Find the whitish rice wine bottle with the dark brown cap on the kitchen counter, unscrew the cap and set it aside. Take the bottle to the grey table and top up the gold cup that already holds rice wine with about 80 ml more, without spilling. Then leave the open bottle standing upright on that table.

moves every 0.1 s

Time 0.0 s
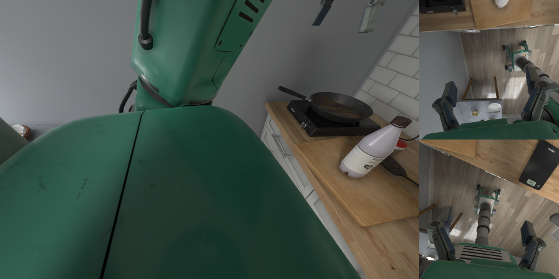C542 R588531254500600500520500402116e552461178 L574511357500600500520500402116e522458289 E579542

R499499498 L499498498
E492500
E472499
E442498
E410497
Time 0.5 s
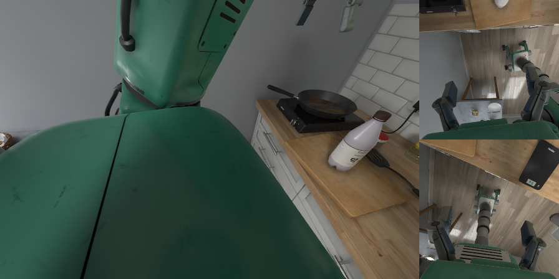C542 R587531259500600500526500403116e555461181 L567511361500600500526500403116e519458290 E575542

E381497
E359496
E347496
E345495
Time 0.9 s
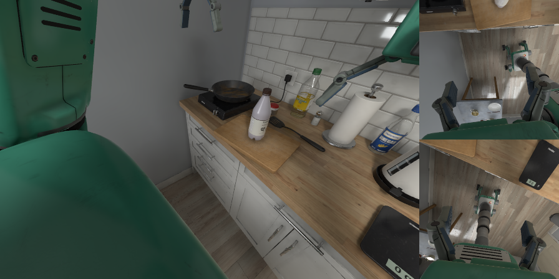C542 R561531296500600500570500428116e572461213 L495511376500600500570500428116e487458290 E546541

R500498498 E352496
E369496
E396497
E429498
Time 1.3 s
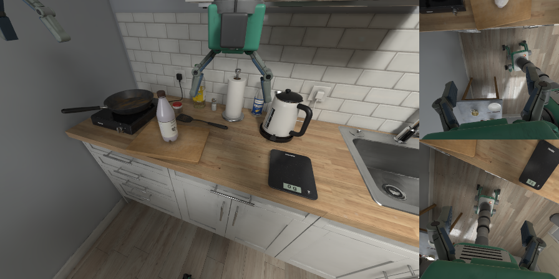C541 R511531318500600500598500482116e568461256 L411512343500600500598500482116e454458270 E511540

hold
hold
hold
hold
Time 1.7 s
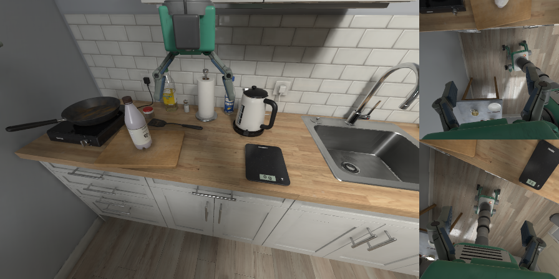C540 R495531318500600500600500500116e562461267 L391512325500600500600500500116e448459260 E500540

hold
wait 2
B500502500
B502508498
B504517495
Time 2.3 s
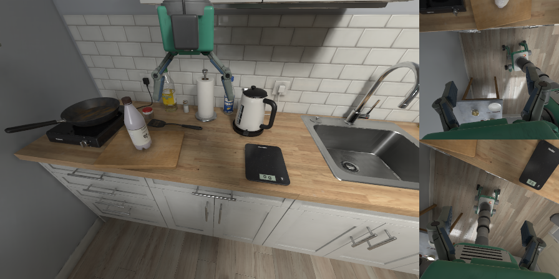C540 R494531318500600500600500501116e560461268 L391511324500600500600500501116e446459260 E500540

B506528493
B507538491
B509546488
B511553486
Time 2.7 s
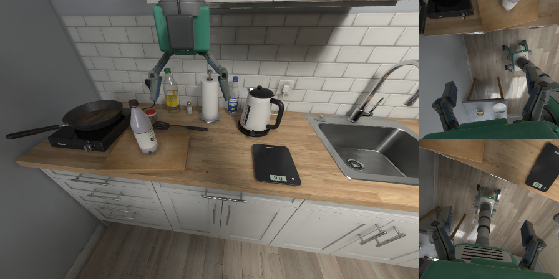C540 R493531318500600500600500501116e560462268 L389511324500600500600500501116e446459260 E500540

B513558485
B514562484
B514565483
B514567483
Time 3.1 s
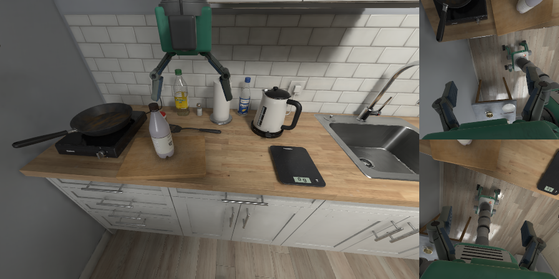C540 R494532318500600500600500501116e563462267 L390512325500600500600500501116e449459259 E500540

B514567483
B514565483
B514563484
B513559485
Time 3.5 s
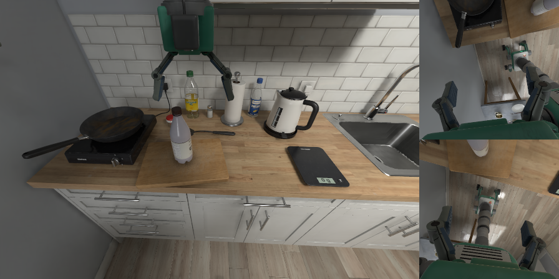C540 R494531318500600500600500501116e565461267 L391512324500600500600500501116e451459259 E500540

B512554486
B510546488
B508539490
B506529493
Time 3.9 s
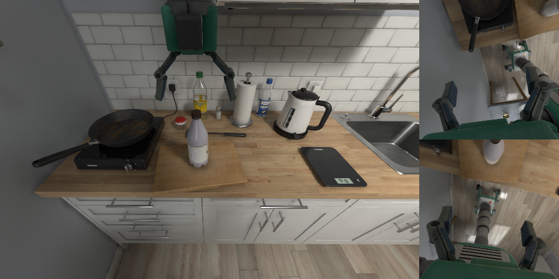C540 R496531318501600500600499501116e565461267 L392512324501600500600499501116e451459260 E500540

B504520495
L505497498 B502510497
hold
hold
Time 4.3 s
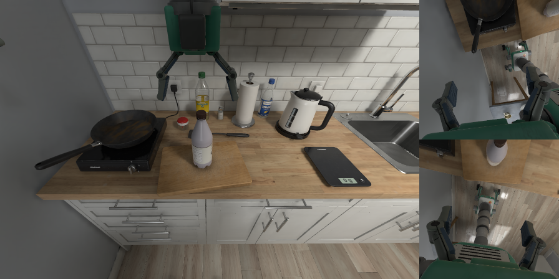C540 R497531318500600500600500501116e566461267 L393512324500600500600500501116e451459259 E500540

hold
hold
hold
R497499499 L496500499 B500500500
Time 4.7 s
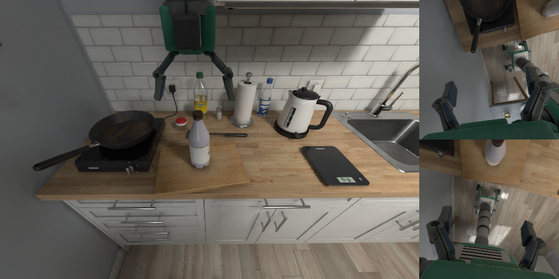C540 R495531318500600500600500501116e562461268 L391512324500600500600500501116e447459260 E500540

R498499499
R501501500500498502500
R502506502499494505500
R503511506498490509500
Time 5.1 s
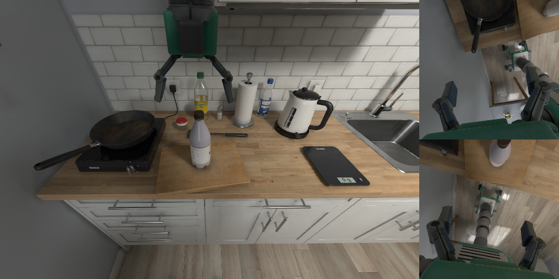C540 R495534319496600499600504507116e564462269 L391512324500600500600500501116e448459260 E500540

R502516508498486512500
R502520510499483515500e525515524
R501523511500481518500e529518526
R501526511502480521500
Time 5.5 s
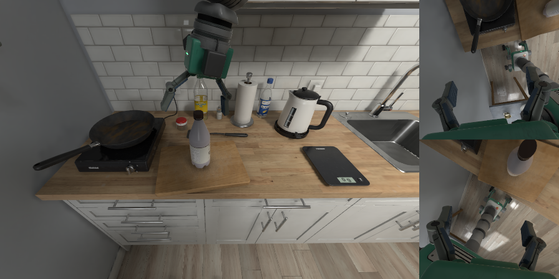C540 R495541323477597494593524528116e575468279 L391512324500600500600500501116e448459260 E500540

R502527511505479523500
R504529511508480525500e544536530
R505529511510481526500e546541527
R507528510514484527500e548547524
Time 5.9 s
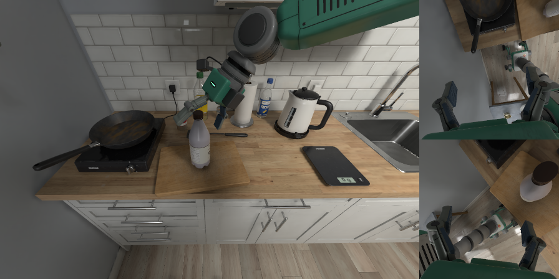C540 R495556329442581492563550560116e594482291 L391512324500600500600500501116e447458260 E500540

R510527510517487527500e550551519
R513526509520490525500e550553513
R517524508522494523500e548555507
R521522508523499520500e546554500
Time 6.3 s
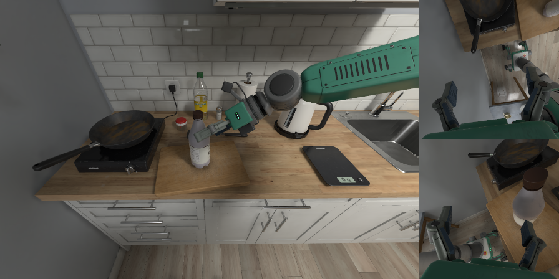C540 R501567333418556504536547581116e615504297 L391512324500600500600500501116e447458260 E500540

R525521507524502517500e544553494
R527520506524505513500
R528519505523507509500
R528516503521508506500
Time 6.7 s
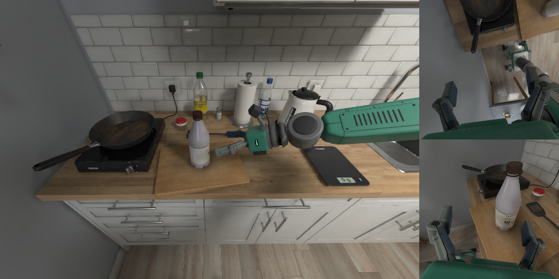C540 R512577336411536526536523590116e632524292 L391512324500600500600500501116e447458260 E500540

R527514501518509503500e526531482
R525512500515509501500e520528483
R521509500513508499500e516523485
R516506499510506499500e512517488
